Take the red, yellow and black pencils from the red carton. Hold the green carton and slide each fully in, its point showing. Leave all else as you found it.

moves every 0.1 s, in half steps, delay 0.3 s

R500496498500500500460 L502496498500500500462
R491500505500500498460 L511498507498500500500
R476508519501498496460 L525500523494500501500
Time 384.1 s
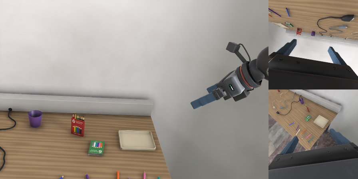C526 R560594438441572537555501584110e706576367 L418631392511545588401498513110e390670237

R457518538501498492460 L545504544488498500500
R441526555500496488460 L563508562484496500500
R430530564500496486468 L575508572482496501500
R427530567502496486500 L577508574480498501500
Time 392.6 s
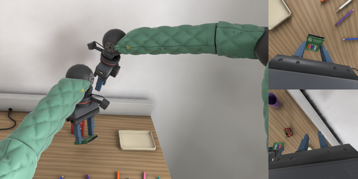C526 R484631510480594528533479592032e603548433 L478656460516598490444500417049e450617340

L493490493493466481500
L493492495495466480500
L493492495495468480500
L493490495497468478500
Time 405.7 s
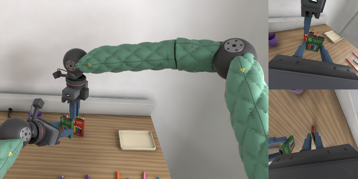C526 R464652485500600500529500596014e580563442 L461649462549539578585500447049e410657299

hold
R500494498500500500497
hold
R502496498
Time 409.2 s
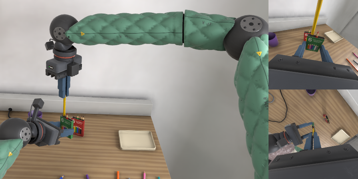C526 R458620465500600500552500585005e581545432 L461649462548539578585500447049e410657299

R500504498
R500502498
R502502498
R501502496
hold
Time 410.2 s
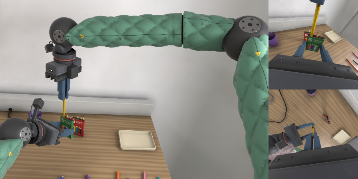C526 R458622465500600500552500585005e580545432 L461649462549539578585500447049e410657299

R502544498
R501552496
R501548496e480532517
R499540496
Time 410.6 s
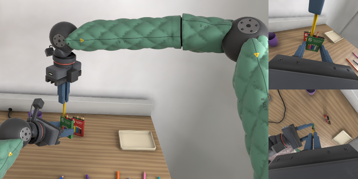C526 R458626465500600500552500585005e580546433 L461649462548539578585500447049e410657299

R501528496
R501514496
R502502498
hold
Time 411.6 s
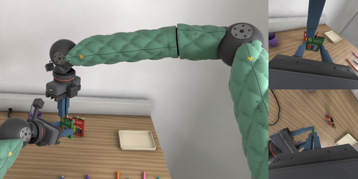C526 R458638465500600500552500585005e579551435 L461649462548539578585500447049e410657299

R501492496
R502474498
R504456501
R525454523502490502500
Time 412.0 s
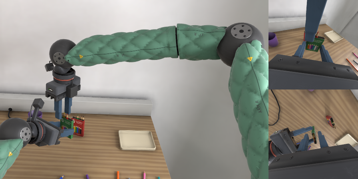C526 R458638465500600500552500585032e579551435 L461649462549539578585500447049e410657299

R549466548502478500500e529526516
R566484570500470500500
R569506575500468500500
R550540552500478500500
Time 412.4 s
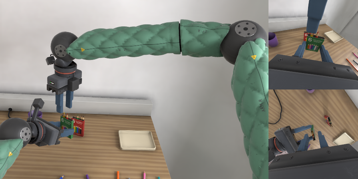C526 R460632467500600500550500587032e582549435 L461648462549539578585500447049e410657299

R528566526502486498500
R509564509
R504544499e482530515 L499496496
R501524496500500502500
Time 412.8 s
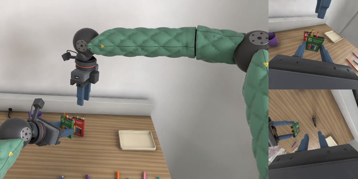C526 R474636481499600500531500595032e592557439 L461649462548539578585500447049e410657298

R502510498
R502502498
hold
hold
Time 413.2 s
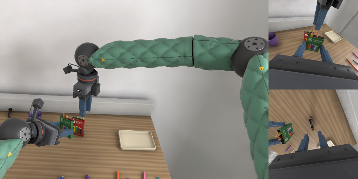C526 R474645482500600500529500596032e592561441 L461649462549539578585500447049e410657299

L502496498
R502496498
hold
hold
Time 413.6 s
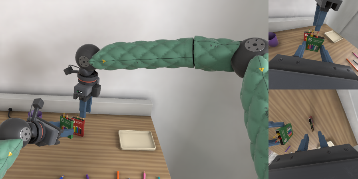C526 R474646482500600500529500596032e592561441 L461649462549539578585500447049e410657298

hold
R502512498500502500481
R502526498
R502530498
R502518498
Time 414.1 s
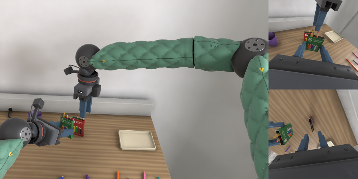C526 R474646482499600500529500596032e592561441 L461649462548539578585500447049e410657299

hold
R501498496
L499496496
hold
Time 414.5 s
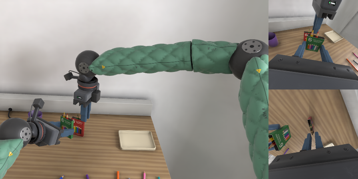C526 R475652482500600500530500595013e591562442 L461649462549539578585500447049e410657299

R500496498500500500497
hold
hold
R502496498500500500497
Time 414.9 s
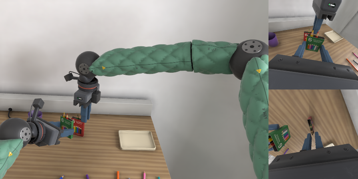C526 R475652482500600500530500595013e592562442 L461649462548539578585500447049e410657299

hold
hold
hold
hold
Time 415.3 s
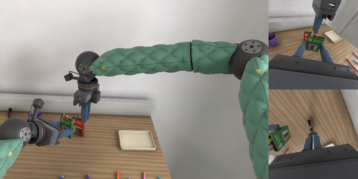C526 R475652482500600500530500595007e591563442 L461649462549539578585500447049e410657299

R499496496
hold
R498494498
R498490498
R500488498
R502478498
R502462498
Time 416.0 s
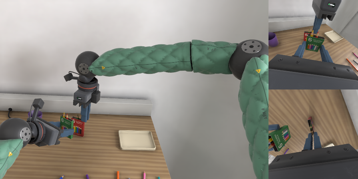C526 R474652482500600500530500595007e591562442 L461649462548539578585500447049e410657299

R501450496
R501446496
R499444496e486496498
R500444498e484496498
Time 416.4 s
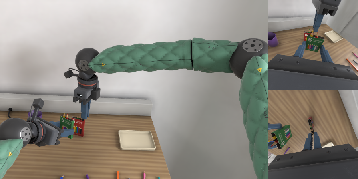C526 R474648483499600500530500595007e592561441 L461649462549539578585500447049e410657299

R502440498e483492496
R501430496e483486494
R499414492e482480490
R496400482502504498500e480474487
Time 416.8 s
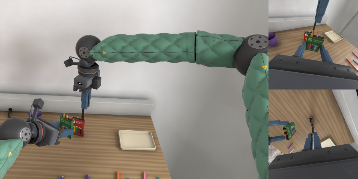C526 R474636482499600500530500595007e593557439 L461649462549539578585500447049e410657299

R488412459500512498500e476472485
R476446427500524500500
R469480405500530500500
R466496404500530500500
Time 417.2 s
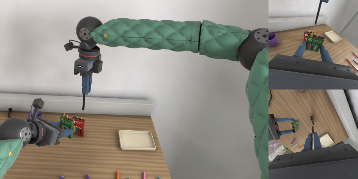C526 R474621481500600500531500595007e593552436 L461649462549539578585500447049e410657299

R476510427500524500500
R488524459e477508505
R498528486498504500500
R502518498
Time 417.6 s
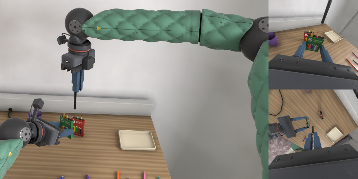C526 R468614464500600500548500588007e591544432 L461649462549539578585500447049e410657299

R501504496
hold
R499496496
hold
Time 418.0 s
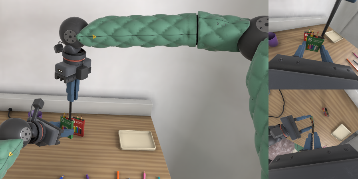C526 R466620460500600500554500584007e589544432 L461649462548539578585500447049e410657299

hold
R502496498
hold
hold
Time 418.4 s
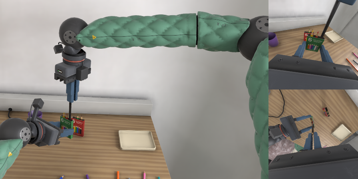C526 R466620459500600500553500585007e589544432 L461649462548539578585500447049e410657299

hold
hold
R498498500
R496500501
R498502498
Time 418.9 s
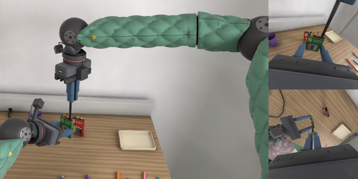C526 R466620459500600500553500585007e589544432 L461649462549539578585500447049e410657299

R500502498
R502502498
R502502498
R501504496
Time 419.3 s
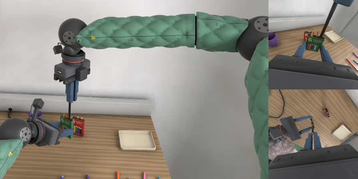C526 R466621460500600500553500585007e589545432 L461649462549539578585500447049e410657299

hold
R499500496
hold
hold
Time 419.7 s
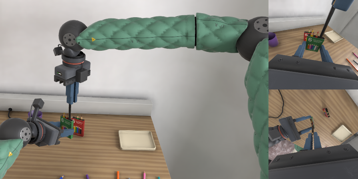C526 R466622460500600500553500585007e589545432 L461649462549539578585500447049e410657299

R502496498
hold
R502498498
R501512496
R501528496
R502542498
R502550498
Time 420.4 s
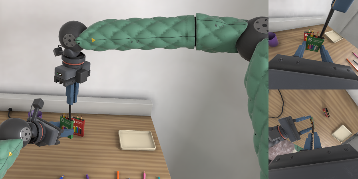C526 R466622460500600500553500585007e589545432 L461649462548539578585500447049e410657299

R501548496e480528517
R501540496e480528515
R501526496e481522511
R499514496
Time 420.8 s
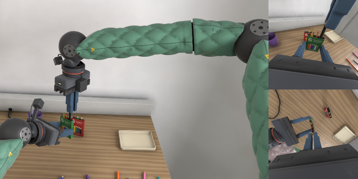C526 R466631460500600499553501585007e588547434 L461649462548539578585500447049e410657299

hold
hold
R502496498
hold
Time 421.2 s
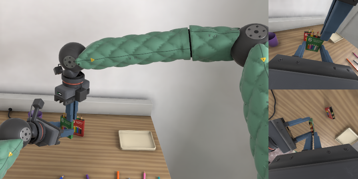C526 R466638460500600500553500585007e587550435 L461649462548539578585500447049e410657299

hold
hold
R499496496502500500538
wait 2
R502496498
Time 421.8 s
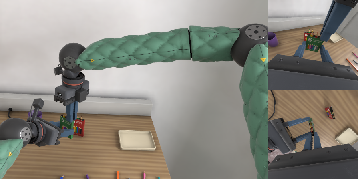C526 R466638460500600500553500585007e587550435 L461649462548539578585500447049e410657299

hold
hold
R502486498
R500468498
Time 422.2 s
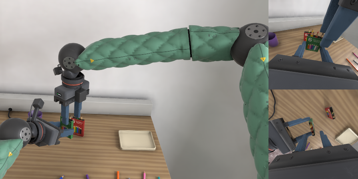C526 R466638460500600500553500585045e587550435 L461649462549539578585500447049e410657299

R499442496500500502500
R501418494503500504500
R505402491509500507500e511480488 L503496495498502500500
R505396491514500510500 L507496495494510503500
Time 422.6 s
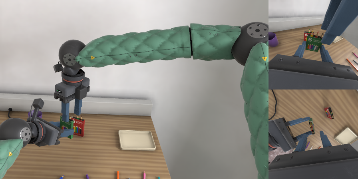C526 R466633460499600500553500584045e588548434 L461649462549539578585500447049e410657299

R505394493514500512500 L512498496491518507500
R505394493516500512500 L516500496487526510500
R505394491516500514500e520476481 L518502496486532512500
R505392491516500514500e520480483 L519502493486534514500
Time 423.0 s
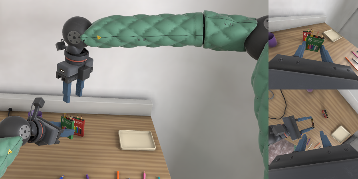C526 R467615459494600507553497584045e593543431 L462649462552542575582500443049e411657300

R505398493516500512500e514480484 L519500493486534516500
R505402491514500512500e510478484 L515500494486534516500
R505418491512500511500e506484487 L515502492486534516500
R503438494509500507500e499490492 L515502492488534518500
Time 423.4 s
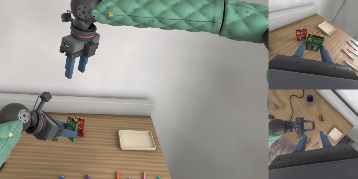C526 R468590458483597520554492584045e602535424 L466650461563555554565501424049e416649309

R501466494506500503500e490498499 L513502494491532519500
R499482496 L513500494491534519500
L513502494493534519500
R501496496 L513502494493534521500
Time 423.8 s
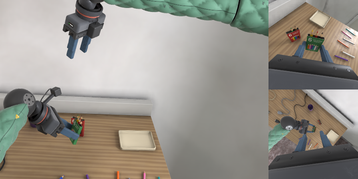C526 R468577457478594526555490583045e606532421 L469651460566567533544500410049e422640318

L511502492495532521500
L513500494497534521500
L509502495497532521500
L511502494499534522500
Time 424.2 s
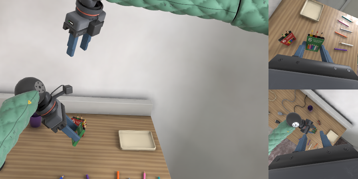C526 R468577457478594526555489583045e606531421 L472652460562577515523500403049e429633325

L509502495501534522500
L510502497501534522500
L508502497501532520500
L512502496503534520500
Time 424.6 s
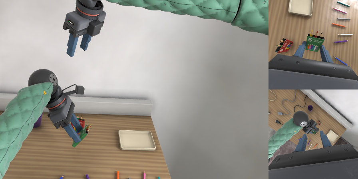C526 R468577457478594526554489583045e606531421 L474653459552585500499501400049e437625332

L510502497505534522500
L510502499507534521500
L508502499509534519500
L508502501509534519500
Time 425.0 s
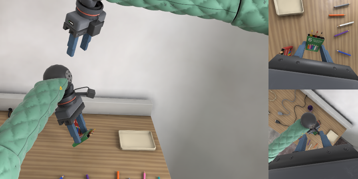C526 R468577457478594526554489583045e606531421 L476655459535593489471500404049e447617339

L508502501511534519500
L508502501511534519500
L508502501512532516500
L510502503514532514500
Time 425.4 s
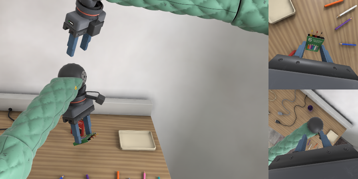C526 R468577457478594526554489583045e606531421 L477656460521597488451500413049e449614340

L508502503514532514500
L510502503514534514500
L510502503516534514500
L513502504518534512500
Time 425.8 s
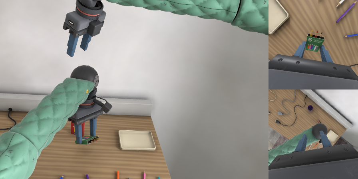C526 R468577457478594526554489583045e606531421 L479657461505600495429500430049e449611340

L513502504518532510500
L511502507518534510500
L511502507519534509500
L515502506519532507500
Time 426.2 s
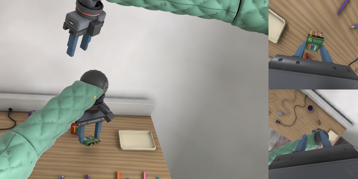C526 R468577457478594526554489583045e606531421 L482659462496600507414500450049e445610338

L515502504521532505500e485524494
L515502506521534505500e485528492
L515502506521534503500
L517504506521534503500
